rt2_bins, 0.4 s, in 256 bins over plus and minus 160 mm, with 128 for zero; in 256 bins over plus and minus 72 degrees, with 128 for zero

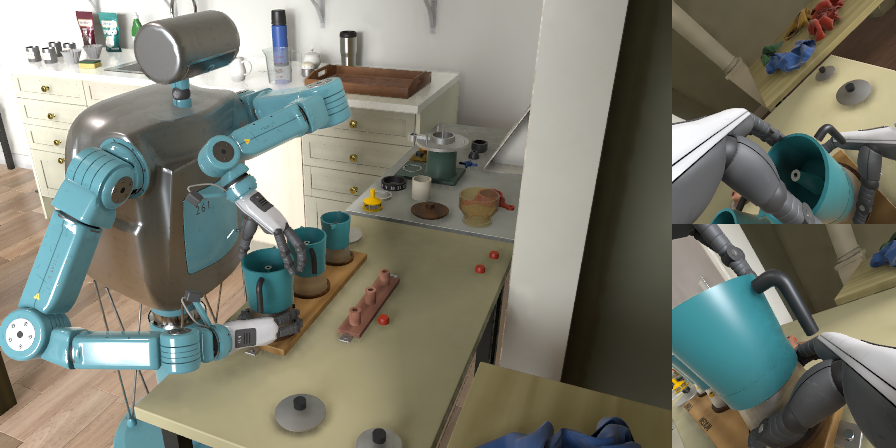R 373 -136 44, -24 92 -30, 97 25 0, 85, tips 16 -3 125, 24 96 127, 7 98 126. L 377 -133 167, 0 0 -100, -100 0 0, 96, tips 15 15 122, 21 -100 126, 4 -106 125. Base. Camera 937 -996 740, -39 81 -44, 90 43 -2

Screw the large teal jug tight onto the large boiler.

0 128 128 128 128 128 128 67 128 128 128 128 128 128 128 128 128 128 128 127 128 128 128 0 128 130 127 128 125 128 128 133 128 128 128 128
